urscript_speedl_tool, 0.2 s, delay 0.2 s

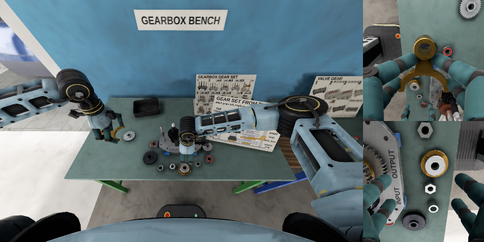R 24 574 247, 0 100 0, 0 0 -100, 76, tips 18 -46 131, 19 46 131, -19 46 131, -19 -46 131. L -270 408 263, 0 100 0, 0 0 100, 15, tips 19 16 129, 19 -15 128, -19 -37 131, -19 38 131. Base. Head 0 52. Camera 728, 0 78 62, 100 0 0

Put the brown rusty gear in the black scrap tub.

speedl(in_tool([0.007, -0.157, -0.151, 0.00, 0.00, 0.00]), a=5) # right
rq_move(83) # right
set_thumb([0.000, 0.000, 0.000]) # right
set_index([0.000, 0.000, 0.000]) # right
set_middle([0.000, 0.000, 0.000]) # right
set_ring([0.000, 0.000, 0.000]) # right
speedl(in_tool([0.000, 0.000, 0.000, 0.00, 0.00, 0.00]), a=5) # left
rq_move(255) # left
set_thumb([0.000, 0.000, 0.000]) # left
set_index([0.000, 0.000, 0.000]) # left
set_middle([0.000, 0.000, 0.000]) # left
set_ring([0.000, 0.000, 0.000]) # left
set_base([0.000, 0.000, 0.00])
set_head([0.00, 0.00])
